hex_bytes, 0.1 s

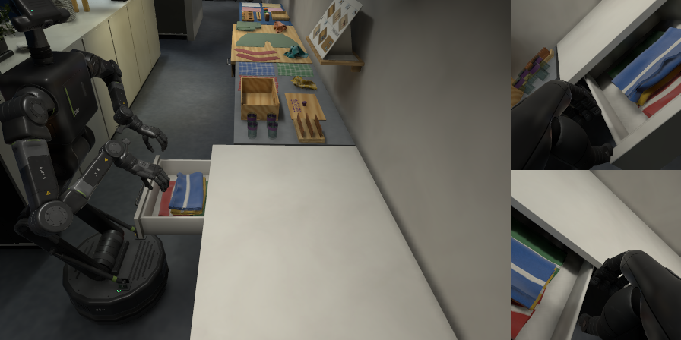R -352 845 975, 17 99 0, 98 -17 5, 42, tips 15 18 124, 21 75 125, 4 76 125, -12 76 122, -27 78 109. L -446 910 1330, 25 97 -4, -96 25 12, 42, tips 15 -18 124, 21 -75 125, 4 -75 125, -12 -75 121, -28 -78 110. Base. Camera 1731, 3 61 79, 100 -4 0

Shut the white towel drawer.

7F27ED7F87FA8048018FE80080080080080080080080080080080080080080080081080D7F38057FB80191580080080080080080080080080080080080080080080074270F810
